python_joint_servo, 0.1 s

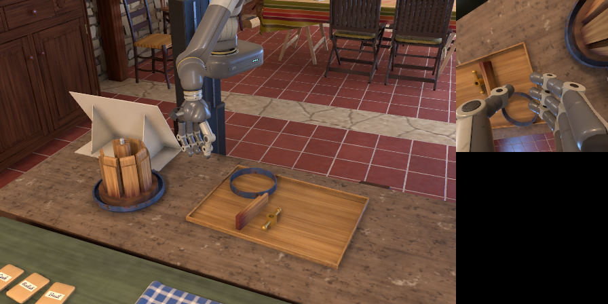R joints 18 41 -45 122 57 39 60, 349 -400 202, 16 -10 -98, -99 5 -16, 28, tips 0 -47 176, 30 4 174, 0 4 174, -30 4 174. Torso joints 933. Base. Camera 1410 -1296 957, -62 61 -49, 71 71 -2
arm.servo_j([0.321, 0.715, -0.777, 2.132, 1.000, 0.687, 1.051])
arm.gripper.move(0.028)
arm.move_thumb(0.000, -0.047, 0.176)
arm.move_index(0.030, 0.004, 0.174)
arm.move_middle(0.000, 0.004, 0.174)
arm.move_ring(-0.030, 0.004, 0.174)
torso.move(0.933)
base.move(0.000, 0.000, 0.000)

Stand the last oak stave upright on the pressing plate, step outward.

arm.servo_j([0.256, 0.753, -0.721, 2.095, 1.063, 0.644, 1.077])
arm.gripper.move(0.027)
arm.move_index(0.030, 0.005, 0.175)
arm.move_ring(-0.030, 0.003, 0.174)
